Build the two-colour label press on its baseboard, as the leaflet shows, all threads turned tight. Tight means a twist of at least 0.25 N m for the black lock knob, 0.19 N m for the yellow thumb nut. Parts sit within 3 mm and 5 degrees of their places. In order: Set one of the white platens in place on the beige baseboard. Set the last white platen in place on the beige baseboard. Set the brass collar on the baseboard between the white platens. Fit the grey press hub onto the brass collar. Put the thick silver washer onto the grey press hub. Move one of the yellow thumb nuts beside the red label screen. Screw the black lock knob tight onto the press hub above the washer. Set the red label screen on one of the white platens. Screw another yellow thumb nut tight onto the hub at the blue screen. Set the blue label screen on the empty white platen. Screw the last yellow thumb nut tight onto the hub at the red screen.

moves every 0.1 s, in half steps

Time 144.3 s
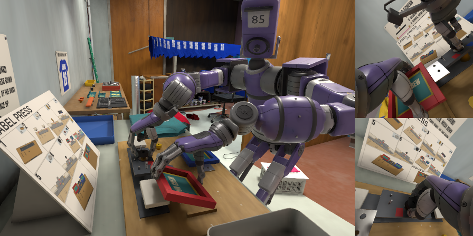C517 R475573398500600500401500511026t514524624i524565625m507564625r490543556e514525470 L502570359467592479589538525096t516520619i521390621m504391625r488391620e615529368

hold
Rt506522494i499491497m499491496
R499498496t502508499i500497499m500497499
Rt500499500i500501500m500501500
Rt500499500i500501500
Rt500499500i500502500m500502500
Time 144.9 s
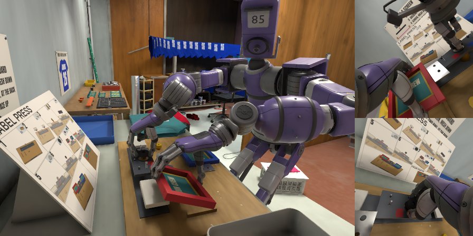C517 R474573398500600500401500511029t513522624i524566625m506566625r490543556e515525470 L502570359467592479589538525096t516520619i521390621m504391625r488391620e615529368

Rt501499500i500503500m500502500
Rt501496500i500506500m500507500r500499502
Rt502493499i500509500m500512499r500499505
Rt502494500m500509500r500499505
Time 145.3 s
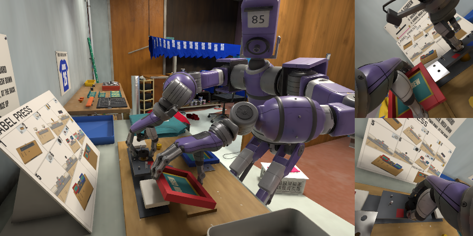C517 R474573398500600500401500511040t514518624i524572625m507573625r490542558e515525469 L502570359467592479589538525096t516520619i521390621m504391625r488391620e615529368

Rt501499500m500504500r500499506
Rr500499505
R500498500r500499504
R500498500500494500500
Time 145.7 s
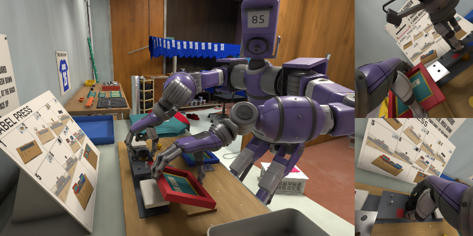C517 R474573398500600500401500511046t515516624i524576625m507577625r490541564e515525469 L502570359467592479589538525096t516520619i521390621m504391625r488391620e615529368

R500498500500460500500r500500501
R498500500500422500500r500500501e433506578
R498500502500402498500
R500500502500398498500
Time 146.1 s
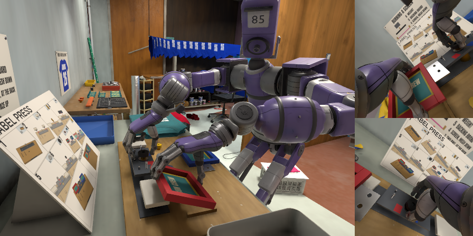C517 R474573398500600501406500465045t515516624i524577625m507577625r490540566e504526482 L502570359467592479589538525096t516520619i521390621m504391625r488391620e615529368

R500500500500400498500e461508568
R500500500498400500500t500503500i500498500m500497500
R500498500498402500500t500505500i500496500m500495500
R500500500498406498500i500496500m500495500
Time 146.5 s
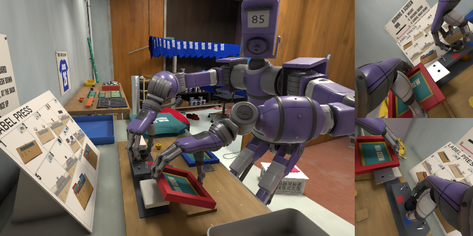C517 R475573398500600501452501412041t515519624i524575625m506574625r490540566e499528493 L502570359467592479589538525096t516520619i521390621m504391625r488391620e615529368

R500500500498436498500t500504500i500496500m500495500
R502502500498472500500t500504500i500496500m500495500
R504502499500494500500t500499500i500496500m500495500
Ri500496500m500495500
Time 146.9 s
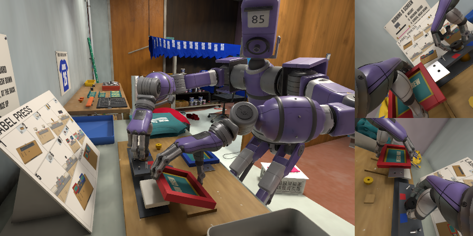C517 R475573398500600500479500402033t515521624i524570625m506568625r490540566e499530493 L502570359467592479589538525096t516520619i521390621m504391625r488391620e615529368

Ri500496500m500495500
R500502500500502500500i500496500m500499500
R500502500500514500500i500496500
R500502500500528500500i499496500m500501499
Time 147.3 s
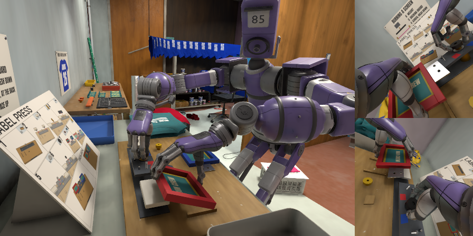C517 R475573397500600500475500403032t515520624i524566625m506566626r490540566e499530493 L502570359467592479589538525096t516520619i521390621m504391625r488391620e615529368

R500500500500536500500t501509498i499497499m500495498e495486507
R498500500500538500500t502520496i498493498m499490497r500500497
R498500500500538500500t502524494i498491497m499487496
R498498500500538502500t502520495m499489496r500500497
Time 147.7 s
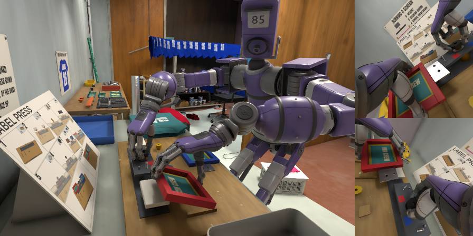C517 R475573397501600500450500413027t515523624i523564625m506565625r490540564e498528493 L502570359467592479589538525096t516520619i521390621m504391625r488391620e615529368

R498498498500538502500t501519495r500500497
R498500498500538500500t501518496i499492498r500500497
R498500500500538500500t501521494i499491497
R498498500500536500500t501524493i499491497m500488495r500500497 Lm501514502r499507502
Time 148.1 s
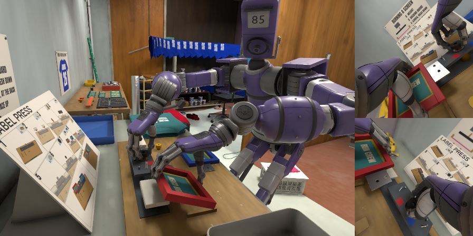C517 R475573397500600500428500430026t515523624i523563625m506565625r490540560e500527490 L502570359467592479589538525096t516520619i521390621m504391625r488391620e615529368

R498498498500526500500t501526493i499490497m500487495
Rr500501497
Rt502527492i498490497
Rm499487494
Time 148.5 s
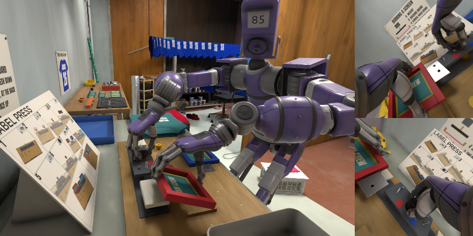C517 R475573397500600500421500439026t514523624i524563625m506565625r490541557e501527488 L502570359467592479589538525096t516520619i521390621m504391625r487391620e615529368

R498500500500502500500r500501499
R498500500500526500500
R498500500500556500500
R500500500500558500500t502526492i499491497r499501499e528490457
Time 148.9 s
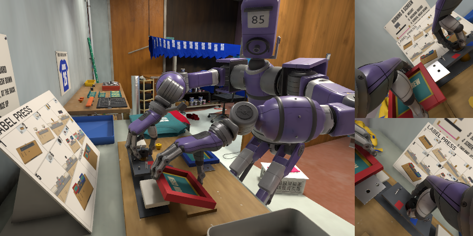C517 R475573397500600500410500456026t514523624i523563625m506565625r490542556e503526484 L502570359467592479589538525096t516520619i521390621m504391625r487391621e615529368

R500500500500542500500t502523493i499492497m500489495
R500498500500530500500t502518495i499494498m500490496
R500498500500526500500
R500498498500526502500
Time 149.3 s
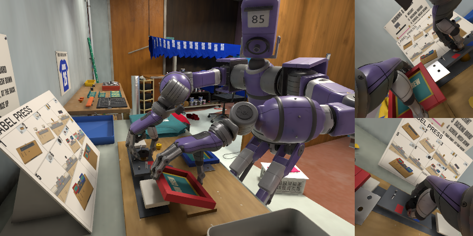C517 R475573397500600500402500481026t514523624i524563625m506565625r489543556e507525478 L502570359467592479589538525096t516520619i521390621m504391625r487391621e615529368

R500498498500526502500
R500498500500516500500t503520495m500489496
R500498500500506500500t504523494i499492497m500488495
Rt504520495i499493498m500489496
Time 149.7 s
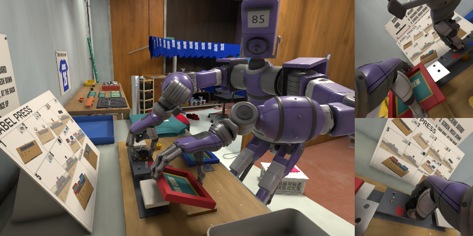C517 R474573397500600500400500494026t513523624i524563625m506565625r489543556e510525474 L502570359467592479589538525096t516520619i521390621m504391625r487391620e615529368

Ri499494498 Li500516505m500514502r501507502
Rt504519496
R500498498500512500500t504522495i498493498m499488495
R500500498500528500500t505524493i498491497m499487494
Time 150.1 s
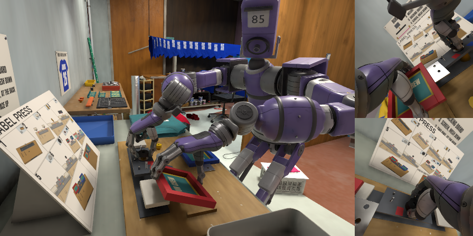C517 R474573397500600500400500496026t514523624i524563625m507565625r489543556e511525473 L502570359467592479589538525096t516520619i521390622m504391625r488391620e615529368

R500500498500538500500t505527492i498490497m499486494
R500498498500538500500
R500498498500526500500
hold
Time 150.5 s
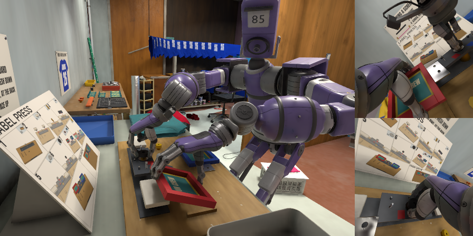C517 R474573397500600500402500520026t513523624i523563625m506565625r489543556e520524465 L502570359467592479589538525096t516520619i521390622m504391625r488391620e615529368

hold
Rt505523493i499492497m500487495
Rt502510498i500497499m500495498
Rt500499500i500501500m500501500
Rt500499500i500501500
Rt500499500i500502500m500502500
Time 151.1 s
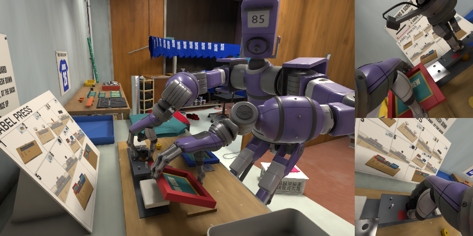C517 R474573397500600500402500521029t513521624i523564625m506567626r489543556e520524465 L502570359467592479589538525096t516520619i521390622m504391625r488391620e615529368

Rt500498500i500502500m500502500
Rt501496500i500505500m500505500r500500501
R500500502t501493500i500511501m500509500r500498505
Rt502497500r501497506
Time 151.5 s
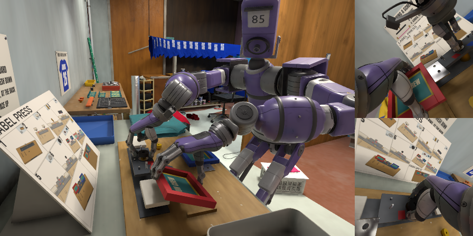C517 R474573397500600500402500521038t513517624i523569625m506572626r489542557e520524465 L502570359467592479589538525096t516520619i521390622m504391625r488391620e615529368

Ri500507500r501497507
Rr501499506
Rr500500504
hold
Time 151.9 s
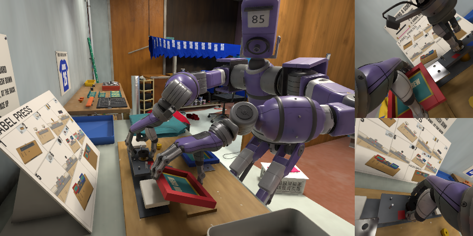C517 R474573397500600500402500521045t515516624i523576625m506577626r490540565e520524465 L502570359467592479589538525096t516520619i521390622m504391625r488391620e615529368

R500498500
R500498500500498500500r500500501
R500498498500476500500
R500500500500446500500e432504564
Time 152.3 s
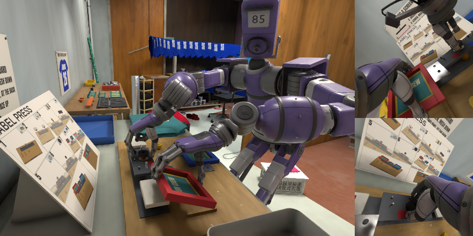C517 R474573397500600500400500509045t515516624i523576625m506577626r490540566e518524467 L502570359467592479589538525096t516520619i521390622m504391625r488391620e615529368

R498500502500428500500
R500500502500420500500
R502500500500414498500
R500500500500412498500e456504569
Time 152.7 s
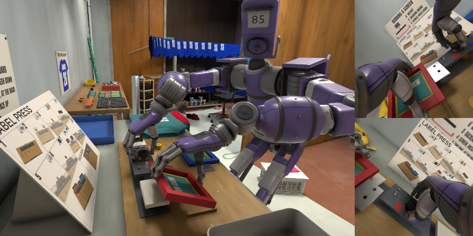C517 R474573397500600500409500459045t515516624i523576625m506577626r490540566e504526483 L502570359467592479589538525096t516520619i521390622m504391625r488391620e615529368

R498498502500414498500
R500498500500414498500
R500500500500414498500t500505500i500496500m500494499
R498500500498414500500
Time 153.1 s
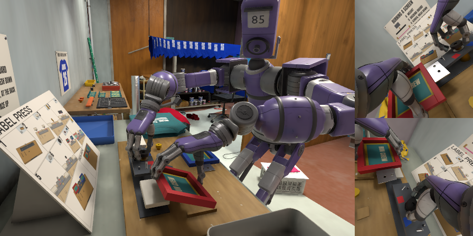C517 R475573397500600501457501410041t515518624i523575625m506574625r490540566e499527492 L502570359467592479589538525096t516520619i521390622m504391625r488391620e615529368

R498500500498432500500t500505500i500496500m500495500
R503502503498466500500t500501500i500496500m500496500
Rt500499500i500496500m500496500
R500502502i500496500m500495500
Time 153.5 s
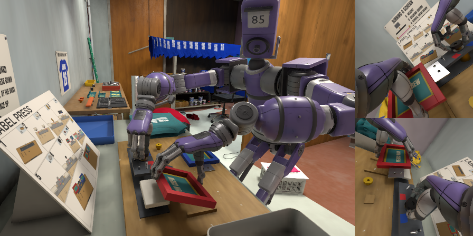C517 R475573398500600500479500402034t515520624i523569625m506569625r490540566e499530493 L502570359467592479589538525096t516520619i521390622m504391625r488391620e615529368

R500502500i500496500m500496500
Ri500496500m500496500
R500502500502508500500i500496500m500501500
R500500500500524500500t500505500i500499500m500499500e497490503
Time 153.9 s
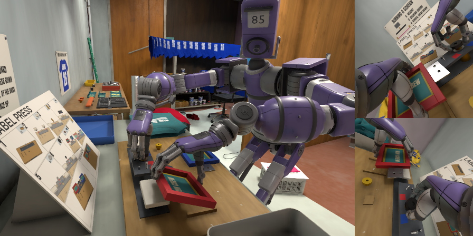C517 R475573397500600500474500403033t515519624i524566625m506567625r490540566e499530493 L502570359467592479589538525096t516520619i521390622m504391625r488391620e615529368

R500500500500534500500t501513498i499496499m500495498r500501498
R500500500500538500500t502523494i499491497m500489496r500500497
R498500500500538500500t502520495m500490496
R498500498500538500500i499490497m499489496r500500497
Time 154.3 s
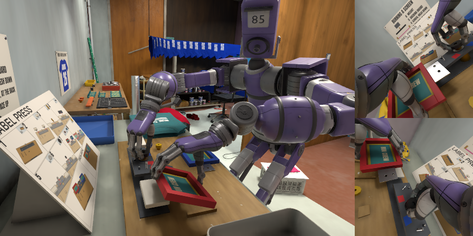C517 R475573397500600500449500414027t515523624i524565625m507566625r490540563e498528493 L502570359467592479589538525096t516520619i521390622m504391625r488391620e615529368

R500500498500538500500t501519495r500500497
R500500498500538500500t501522494m499489496
R500500498500538500500t502523494i498490498m500488496r500500497e507486484
R500500498500538500500t503524493i498490497
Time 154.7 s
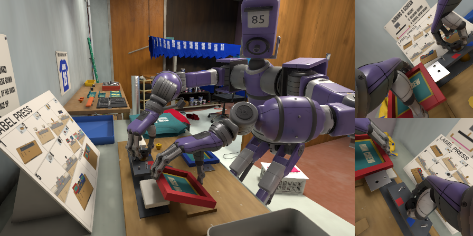C517 R475573397500600500427500431027t514523624i523564625m506565625r490540560e499526490 L502570359467592479589538525096t516520619i521390622m504391625r488391620e615529368

R500500498500530500500t503527492i498489497m500487495r500501497
Rt504529491i499488496m499486494r500501497
R500500498500504500500
Rr500501498
Ri498489496r500501499
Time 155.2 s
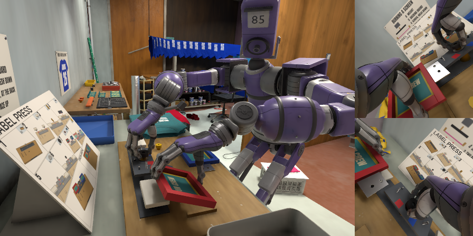C517 R475573397500600500421500439026t514523624i524563625m505565625r490541557e501525488 L502570359467592479589538525096t516520619i521390622m504391625r488391620e615529368

R500500500500516500500
R500500500500548500500
R500500498500562500500
R500500498500556500500
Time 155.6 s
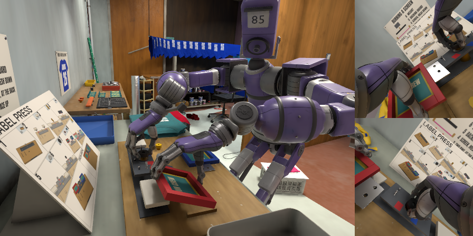C517 R475573397500600500407500462026t513523624i524563625m505565625r490542556e504525483 L502570359467592479589538525096t516520619i521390622m504391625r488391620e615529368

R500500498500546500500
R500500498500540500500t507529491i498490497r500501500
R500500498500530500500
R500500500500516500500
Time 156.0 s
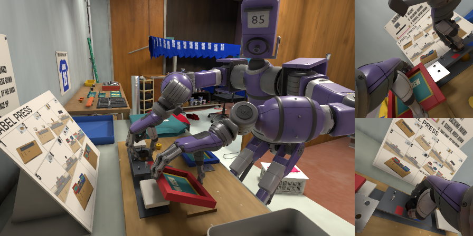C517 R474573397500600500401500488026t512523624i524563625m505565625r490543556e509525475 L502570359467592479589538525096t516520619i521390622m504391625r488391620e615529368

hold
Rt509529491
hold
R500500498500510500500
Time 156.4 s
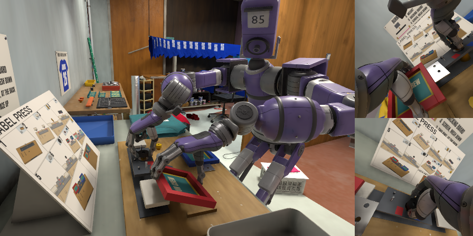C517 R474573397500600500400500492026t512523624i524563625m505565625r490543556e510525475 L502570359467592479589538525096t516520619i521390622m504391625r488391620e615529368

R500500498500526500500
R500500498500536500500
R500500498500540500500
R500500498500532500500t511529491m500485494
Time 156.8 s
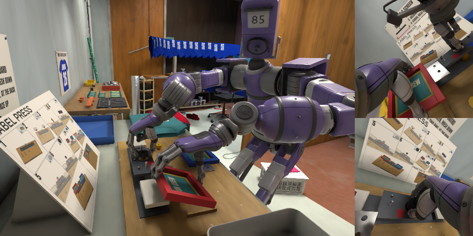C517 R474573397500600500401500513026t511523624i523563625m505566625r490543556e516525468 L502570359467592479589538525096t516520619i521390622m504391625r488391620e615529368

R502500500500518500500
hold
hold
Rt513529490i498489496
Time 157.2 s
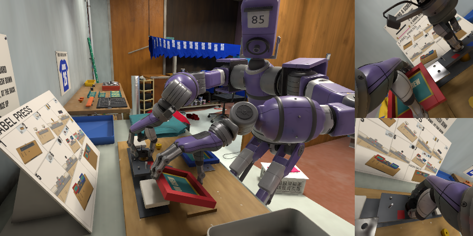C517 R474573397500600500402500521026t511523624i524563625m506566625r490543556e519524466 L502570359467592479589538525096t516520619i521390622m504391625r488391620e615529368

R502500498t507515497i499495498m500492497
R500498498t499500500i500499500m500499500
Rt500499500i500501500m500501500
Rt500499500i500502500m500502500
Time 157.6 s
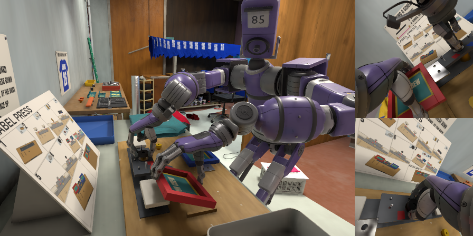C517 R474573397500600500402500521030t510521624i524564625m506567626r490543556e519524465 L502570359467592479589538525096t516520619i521390622m504391625r488391620e615529368

Rt501499500i500503500m500502500
Rt501498500i500503500m500502500
Rt503493500i500510501m500508500r500498504
Rt503495500i500510500r500499505
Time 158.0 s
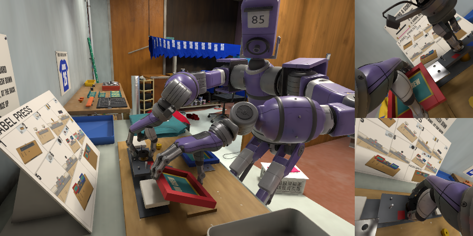C517 R474573397500600500402500521040t512517624i524571625m506573626r490542558e520524465 L502570359467592479589538525096t516520619i521390622m504391625r488391620e615529368

Rt503498500i500508500r500499505
Rt502501500r500499506
hold
Rt501501500r500499504
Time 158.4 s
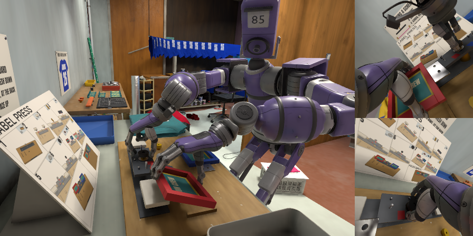C517 R474573397500600500402500521045t514516624i524576625m506576626r490541564e520524465 L502570359467592479589538525096t516520619i521390622m504391625r488391620e615529368

hold
R500498500
R500498500500484500500
R500498500500454500500e442498552
R498500502500432500500
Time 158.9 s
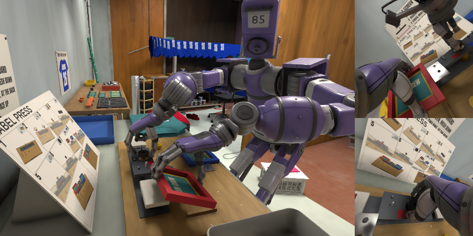C517 R474573397500600500400500506045t515517624i524576625m506576626r490540566e514524470 L502570359467592479589538525096t516520619i521390622m504391625r488391620e615529368

R500500502500422500500
R500502500500418500500
R500500500500416500500
R500498500500414498500e464502561
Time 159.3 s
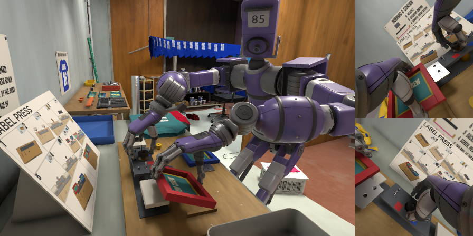C517 R474573397500600500414500449045t515517624i524576625m506576626r490540566e502526485 L502570359467592479589538525096t516520619i521390622m504391625r488391620e615529368

R500500500500414498500
R498498500500416500500t500504500i500497500m501495499
R498500500500414500500t500505500i500495500m501494499
R498500500498424498500
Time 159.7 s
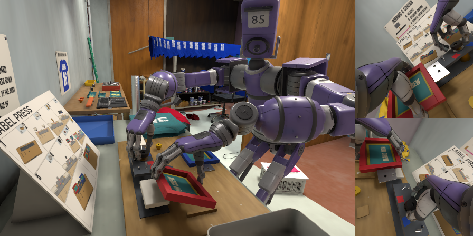C517 R474573397500600501453501412042t515518624i524575625m506574625r490540566e499527492 L502570359467592479589538525096t516520619i521390622m504391625r488391620e615529368

R500502502498454498500t500499500i500496500m500495500
R503502503i500496500m500496500
R503504503i500496500m500496500
Ri500496500m500495500
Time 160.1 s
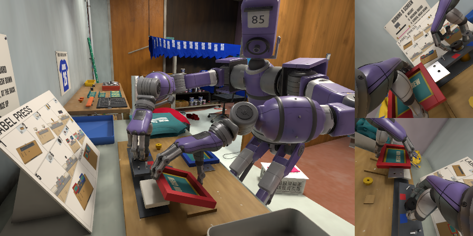C517 R475573398500600500479500402035t515518624i524569625m507568625r490540566e499529493 L502570359467592479589538525096t516520619i521390622m504391625r488391620e615529368

Ri500496500m499500500
R500500500500504500500i500496500m500501500
R500500500500516500500t500505500i499499500m500498500
R500500500500528500500t501515498i499495499m500493498r500500498
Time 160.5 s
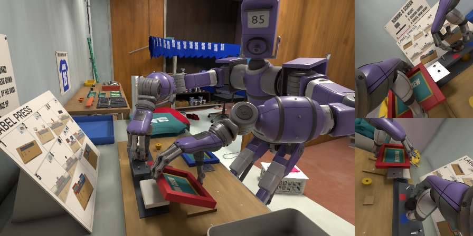C517 R475573397500600500474500403033t515518624i524566626m506567625r490540566e498529493 L502570359467592479589538525096t516520619i521390622m504391625r488391620e615529368

R500500500500534500500t502524494i498490497m499488496r500500497e497488503
R500500500500534500500t502523494i499490497
R500500498500534500500t504523494i499490497m499489496r500500497
R500498498500534502500t506525493i498489496m500488495r500500497
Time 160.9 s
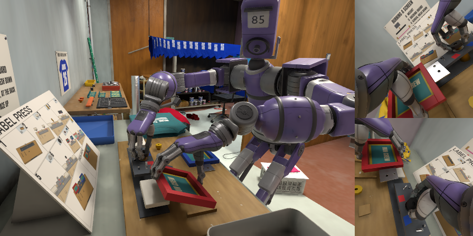C517 R475573397500600500451500413026t511523624i524564625m506565625r490541563e498527493 L502570359467592479589538525096t516520619i521390622m504391625r488391620e615529368

R498498498500534502500t508525493
R498498498500530500500t510525493r500500497
R498498498500518500500t512526492
hold
